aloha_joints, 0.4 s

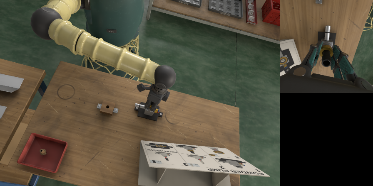R joints 118 4 78 78 120 87 4, 725 219 106, 0 0 -100, -91 41 0, 35. Torso joints 412. Base. Camera 1119 47 964, -45 12 -88, -1 99 14
[2.067, 0.070, 1.362, 1.356, 2.093, 1.522, 0.071, 0.31, 0.412, 0.000, 0.000, 0.000]

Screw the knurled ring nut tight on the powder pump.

[2.149, 0.048, 1.244, 1.355, 2.204, 1.444, 0.867, 0.22, 0.411, 0.000, 0.000, 0.000]
